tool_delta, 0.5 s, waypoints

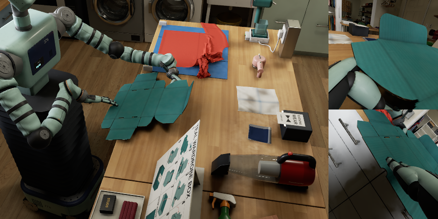R -299 1106 1216, 17 99 2, 98 -17 14, 25, tips 47 87 63, 22 120 81, 4 129 85. L 73 1046 1264, -29 53 -80, -93 7 37, 81, tips 13 10 103, 18 -89 104, 3 -90 105. Base. Camera 1966, 1 67 74, 100 -2 0

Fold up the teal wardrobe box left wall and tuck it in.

R500532470500500500499t500500500i500500500m500500500 L502499502500500500499t500500501i500499499m500500500 B500500500
